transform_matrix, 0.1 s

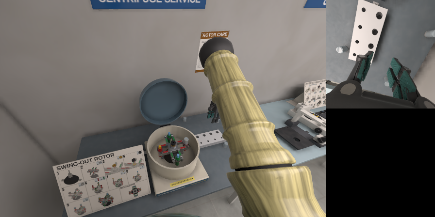R 753 -623 153, -1 1 -100, 100 0 -1, 49. Base. Camera 133 -26 854, 75 -23 -62, -29 -96 0
matrix: -0.005 1.000 -0.011 0.753 1.000 0.005 0.009 -0.623 0.009 -0.011 -1.000 0.153; gripper: 0.049
base: 0.000 0.000 0.000

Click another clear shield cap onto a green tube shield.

matrix: 0.030 1.000 0.006 0.778 1.000 -0.030 0.004 -0.667 0.004 0.005 -1.000 0.133
